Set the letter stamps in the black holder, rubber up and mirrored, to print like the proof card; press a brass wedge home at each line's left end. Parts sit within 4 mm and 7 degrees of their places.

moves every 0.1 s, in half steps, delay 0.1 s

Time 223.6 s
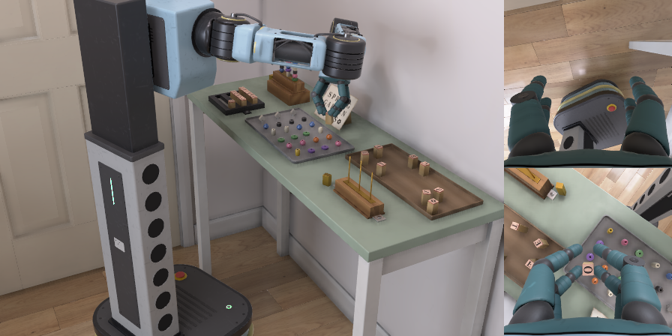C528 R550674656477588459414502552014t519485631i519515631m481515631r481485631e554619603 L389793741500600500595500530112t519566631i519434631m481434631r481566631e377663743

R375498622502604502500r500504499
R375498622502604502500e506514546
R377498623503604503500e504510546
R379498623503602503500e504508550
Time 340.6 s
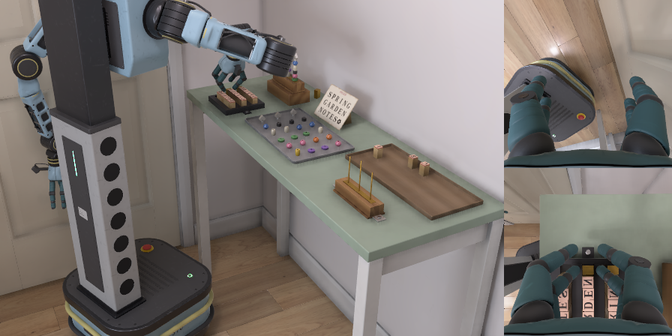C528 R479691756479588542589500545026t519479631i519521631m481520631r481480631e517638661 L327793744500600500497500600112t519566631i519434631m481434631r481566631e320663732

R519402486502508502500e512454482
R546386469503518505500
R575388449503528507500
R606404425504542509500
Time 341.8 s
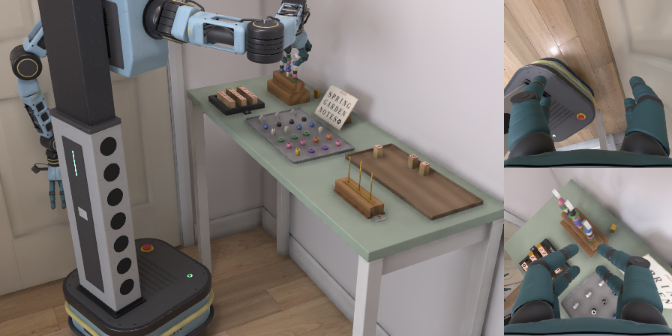C528 R536660730505581558594515469024t519480631i519520631m481520631r481480631e509616625 L327793744500600500496500600112t519566631i519434631m481434631r481566631e320663732

R621524557505544505500e537532574
R582534575503532503500e536532581
R549542586502522500500e532532589
R519554584e523534581
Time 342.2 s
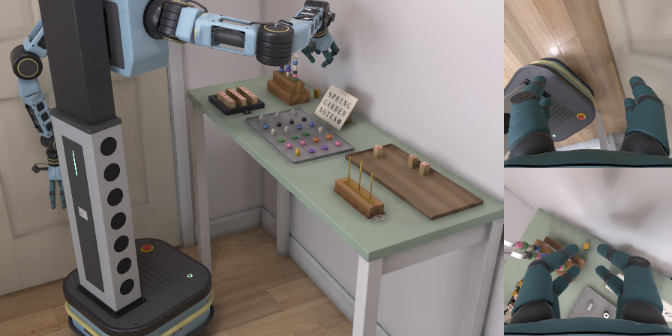C528 R556664739516581557583521448024t519480631i519520631m481520631r481480631e515621637 L327793744500600500497500600112t519566631i519434631m481434631r481566631e320663732

R502566578500506498500e515534571
R491574561e509532555
R490578547e503528542
R492574529e500530531
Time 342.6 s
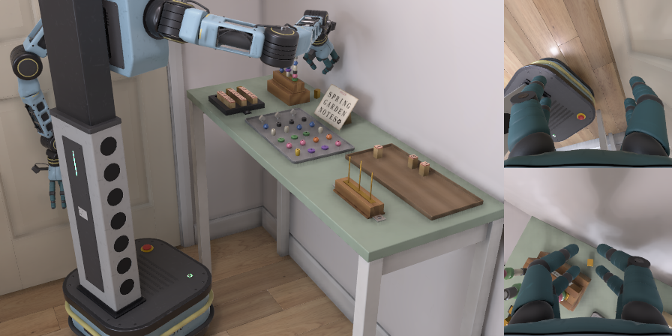C528 R558675752518581557581521445024t519480631i519520631m481520631r481480631e518627649 L327793744500600500497500600112t519566631i519434631m481434631r481566631e320663732

R492566517e498524520
R496550507
R499534504i500503501
R500518502
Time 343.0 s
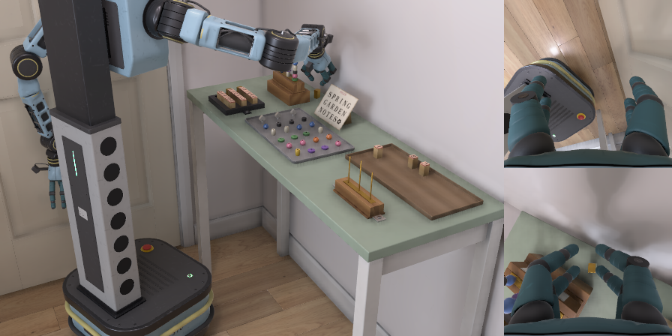C528 R557686755518580557581521445022t519480631i519518630m481520631r481480631e518631653 L327793744500600500497500600112t519566631i519434631m481434631r481566631e320663732

R500508500
R500504500i500505502
hold
Ri500506502
hold
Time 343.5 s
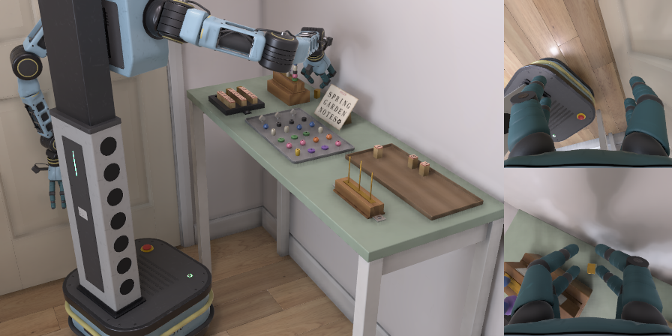C528 R556688755518580557581520445022t519480631i519518631m481520631r481480631e518632654 L327793744500600500497500600112t519566631i519434631m481434631r481566631e321663732

R502510500
R504520499i500507501
R506530499502500502500
R506532499
R504528501i500508502
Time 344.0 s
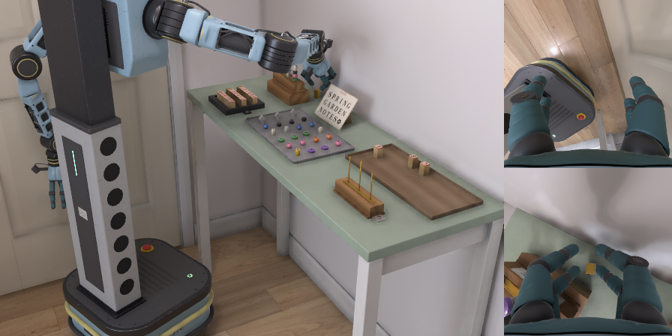C528 R557690755518580557581521445022t519480631i519517630m481520631r481480631e518633654 L327793744500600500497500600112t519566631i519434631m481434631r481566631e320663732

R502522500500500500500i500510503
hold
R504508501i500511503
R503504503
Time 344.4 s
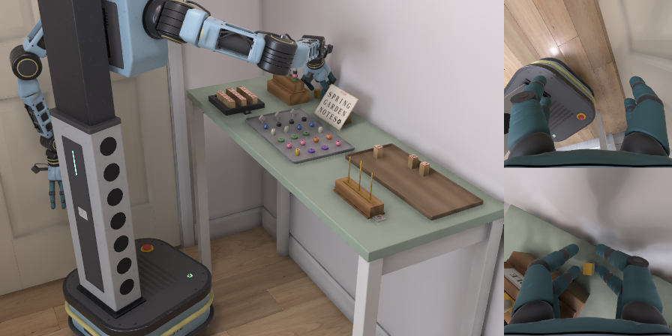C528 R557694755518580557581521445022t519480631i519518630m481520631r481480631e517634654 L327793744500600500497500600112t519566631i519434631m481434631r481566631e321663732

Rt500504500i500504502m500497500r500503500
Rt500505500i500498501m500495500r500505500
Rt500505500i500497501m500495500
Rt500505500i500496501m500495500r500505500
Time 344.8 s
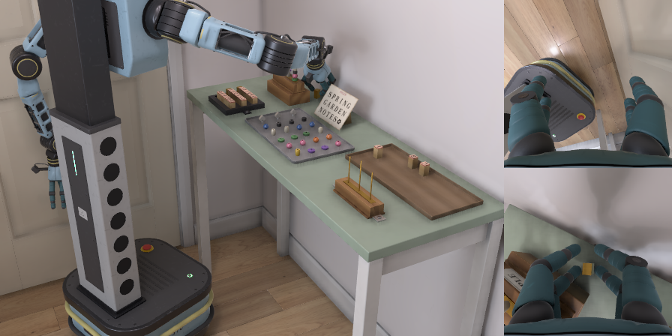C528 R557694754518580557581521445016t519483631i519516631m481517631r481482631e517634655 L327793744500600500497500600112t519566631i519434631m481434631r481566631e321663732

Rt500505500i500496501m500495500r500505500
R500498502500500500500t500502500i500500501m500498500r500503500
Rt500503498i500496498m500495498r500505498
Rt500501500i500499500m500497500r500504500
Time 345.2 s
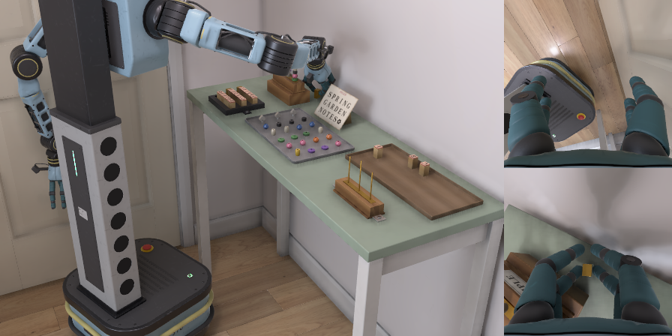C528 R557694755518580557581521445007t519488631i519511631m481514631r481485632e517634655 L327793744500600500497500600112t519566631i519434631m481434631r481566631e321663732

Rr500505499
Ri500501501m500496500
Rr500505499
Rm500495498r500506499
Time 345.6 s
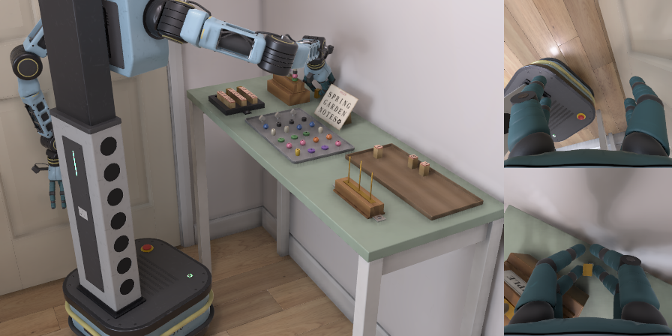C528 R557694755518580557581521445005t519489631i519510631m481514632r481486632e517634655 L327793744500600500497500600112t519566631i519434631m481434631r481566631e321663732

hold
R498494500m500494498r500507498
R498486500
R500472498m500493498
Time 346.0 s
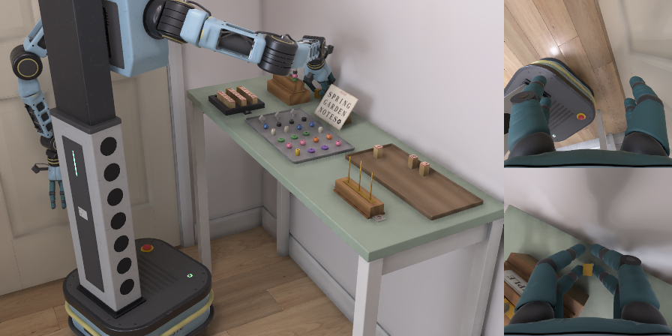C528 R557694755518580557581521445006t519489631i519511631m481514632r481487632e517634655 L327793744500600500497500600112t519566631i519434631m481434631r481566631e321663732

R500458498m500492497r500508497
R498450500
R498446500m500491497
R498460500r500508497
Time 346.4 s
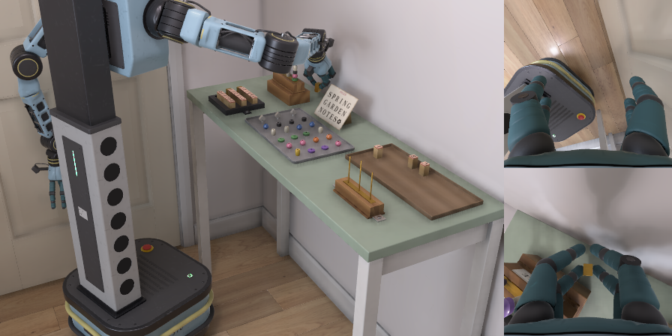C528 R557687755518580557581521445006t519489631i519511631m481514632r481487632e518632654 L327793744500600500497500600112t519566631i519434631m481434631r481566631e320663732

Rm500490496r500509496
R498492500
Rm500489496r500509496
Rm500489495
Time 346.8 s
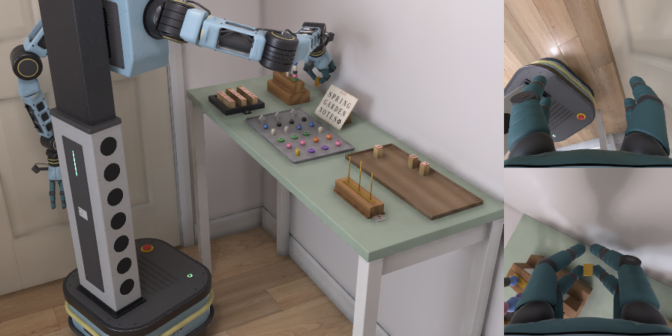C528 R557684755518580557581521445006t519489631i519511631m481514632r481487632e518631653 L327793744500600500497500600112t519566631i519434631m481434631r481566631e320663732

R498496500r500510496
R498480498m500488495
R497460493m500488495
R499442484r500511496
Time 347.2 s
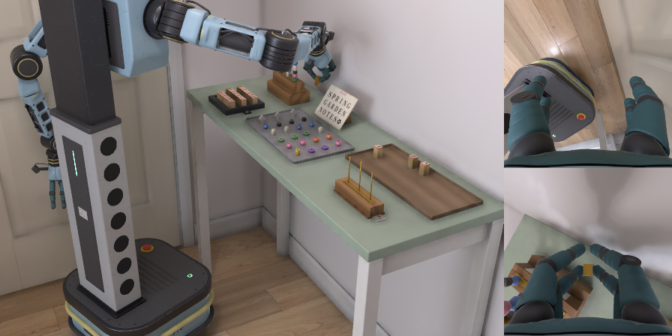C528 R557682755518580557581521445006t519489631i519511631m481513632r481487632e518631653 L327793744500600500497500600112t519566631i519434631m481434631r481566631e320663732

R500436471m500487495
R503436456
R502438443m500486494r500512495
R495442429
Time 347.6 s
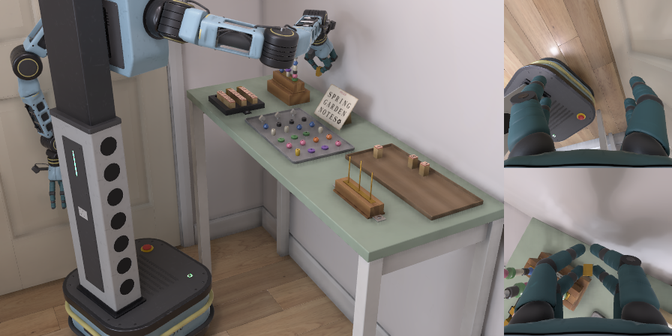C528 R558672750518580557581521445006t519489631i519511631m481513632r481487632e518627649 L327793744500600500497500600112t519566631i519434631m481434631r481566631e321663732

R482450420
R457460417500494500500m500486494r500513495
R431472420500488500500m500485494
R400490431500474502500
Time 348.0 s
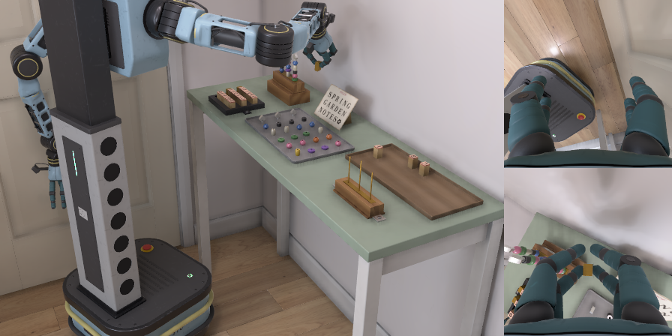C528 R554663736518580558581521446006t519489631i519511631m481513632r481487632e515622636 L327793744500600500497500600112t519566631i519434631m481434631r481566631e321663732

R375508446498462502500r500514495
R358528475498450502500m500484493r500514494
R351542507500442502500
R355550546500444502500r500515494
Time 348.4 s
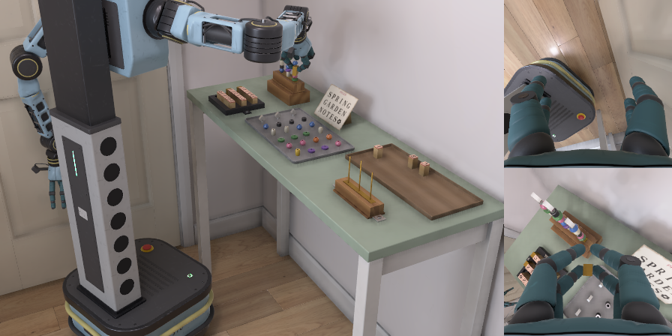C528 R533665728506580560591520465006t519489631i519511631m481513632r481487632e508615623 L327793744500600500496500600112t519566631i519434631m481434631r481566631e320663732

R364552581500452502500m500483493e538544561
R374548608500466502500e550558599
R383540626500478502500
R387534633m500482492r500516493
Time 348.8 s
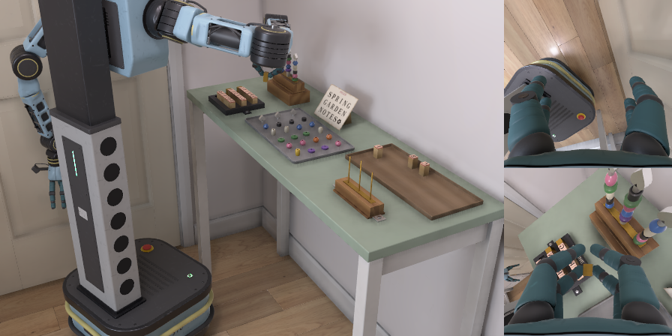C528 R510674742489580559597521489006t519489631i519511631m481513632r481487632e512621631 L327793744500600500497500600112t519566631i519434631m481434631r481566631e321663732

R391532634
R397534625
R404542612
R421550589r500517493
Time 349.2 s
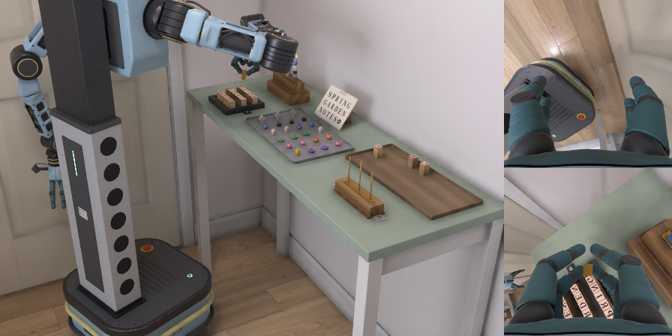C528 R492680764487580558597521493006t519489631i519511631m481513632r481487632e518633655 L327793744500600500497500600112t519566631i519434631m481434631r481566631e320663732

R443558565m500481491e484540576
R467556538r500517492
R484546519r500518492
R495534505m500480491
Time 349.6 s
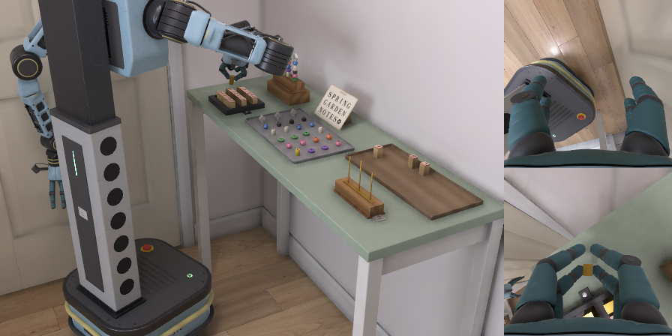C528 R483689775487580558597521492006t519489631i519511631m481513632r481487632e515640671 L327793744500600500497500600112t519566631i519434631m481434631r481566631e320663732

R498524500
R498516498m500480490
R498510500r500519492
R500506498m500479490
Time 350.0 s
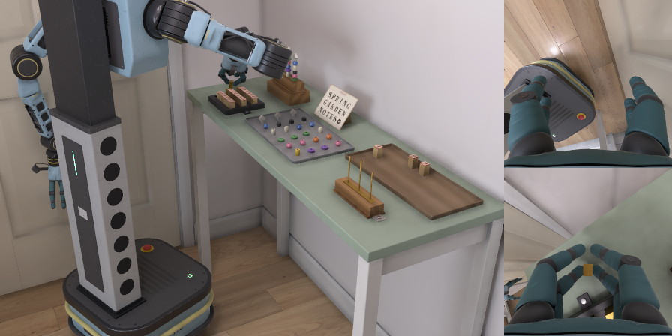C528 R482694776487580559597521492006t519489631i519511631m481513632r481487632e514643672 L327793744500600500497500600112t519566631i519434631m481434631r481566631e320663732

R500502498r500519491
R500500498
Rr500520491
hold
Rt500497500i500503500m500481490r500517491
hold
Rm500482490
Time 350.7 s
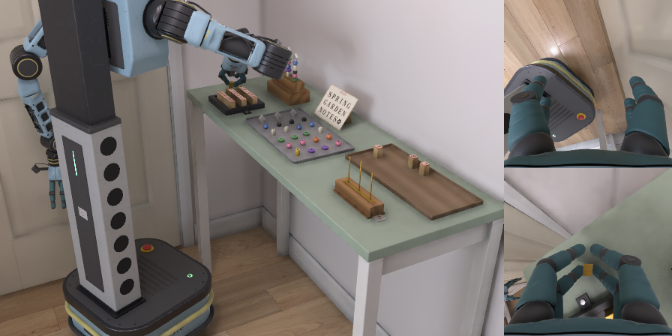C528 R482694776487580559597521492007t519489631i519511631m481513632r481487632e514643672 L327793744500600500497500600112t519566631i519434631m481434631r481566631e320663732

Rr500517491
Rt500497500i500503500m500485491r500514492
Rt500494500i500507500m500489492r500509493
Ri500506500m500491493r500508494
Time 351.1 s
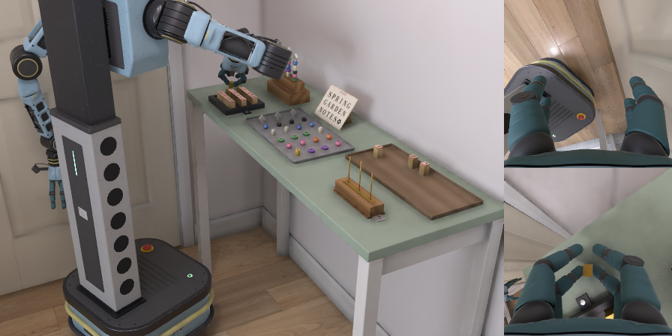C528 R482694776487580559597521492014t519485631i519515631m481513630r481487630e514643672 L327793744500600500497500600112t519566631i519434631m481434631r481566631e320663732

Rm500492494r500507495
Rm500493496r500506497
Rm500494497r500505498
Rm500496498r500503499
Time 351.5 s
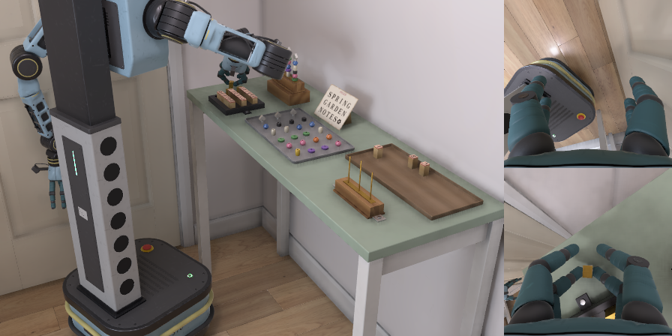C528 R482694776487580559597521492023t519480631i519520631m481513628r481486628e514643672 L327793744500600500497500600112t519566631i519434631m481434631r481566631e320663732

Rm500497499r500502500
Rm500498499r500501500
R498482498m500499500r500501500
R498462498500498500500m500500501r500500501
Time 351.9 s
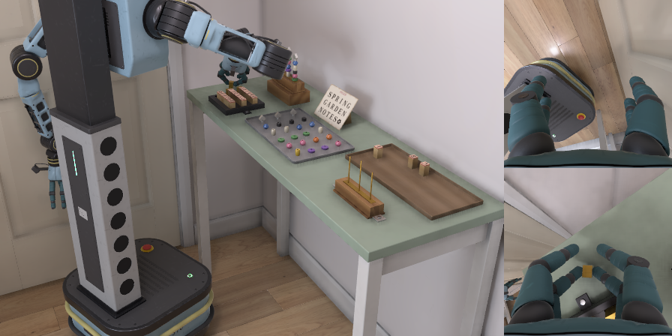C528 R482694776487580559597521492024t519480631i519520631m481514628r481485629e514643672 L327793744500600500497500600112t519566631i519434631m481434631r481566631e320663732

R498456500498482498500m500501501r500499501
R498464502497462495500m500502501r500498501
R495480503496438491500m500504502r500496501
R493490503496422489500m500505502r500496501
